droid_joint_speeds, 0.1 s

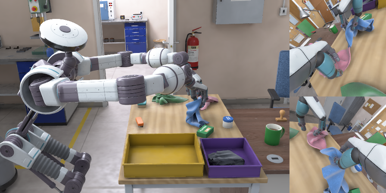R joints 136 27 -103 89 70 -49 45, 894 45 92, 8 4 -100, 88 46 9, 0, tips 35 64 147, 29 85 156, 6 56 152. L joints 117 51 -76 84 89 -61 -9, 890 263 73, 0 1 -100, -76 65 1, 35, tips 22 -31 154, 30 -85 155, 6 -86 155. Torso joints 282. Base. Camera 621 -1490 757, -3 93 -37, 100 2 -3

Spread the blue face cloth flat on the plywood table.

[-0.02, -0.12, 0.02, -0.27, 0.11, -0.05, -0.07, 1.00, 0.000, 0.000, 0.000, 0.000, 0.000, 0.000, 0.000, 0.000, 0.000, 0.18, 0.29, -0.16, 0.34, -0.04, 0.04, 0.48, 0.70, 0.000, 0.000, 0.000, 0.000, 0.000, 0.000, 0.000, 0.000, 0.000, -0.004, 0.000, 0.000, 0.00]
